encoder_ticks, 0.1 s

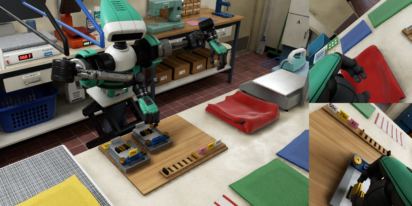R joints 134 49 -121 131 67 -70 92, 460 -120 79, -1 2 -100, 99 -10 -1, 14, tips 15 27 124, 15 66 125, 7 45 62, -10 43 56, -22 42 51. L joints 107 73 -62 113 82 -93 37, 481 304 264, 1 0 -100, -100 0 -1, 24, tips 15 -28 124, 24 -66 125, 7 -66 125, -10 -40 66, -22 -39 60. Torso joints 215. Base. Camera 1347 -924 870, -64 59 -49, 67 74 2
3575,2602,674,3534,2811,1254,3098,14,15,27,124,15,66,125,7,45,62,-10,43,56,-22,42,51,3266,2883,1345,3332,2984,992,2472,24,15,-28,124,24,-66,125,7,-66,125,-10,-40,66,-22,-39,60,215,0,0,2048

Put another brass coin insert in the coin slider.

3568,2600,671,3536,2803,1256,3103,0,16,39,120,17,54,121,7,45,62,-10,44,55,-21,41,52,3266,2884,1346,3333,2984,992,2472,24,15,-27,124,24,-67,125,7,-66,125,-10,-40,66,-21,-39,60,215,0,0,2048
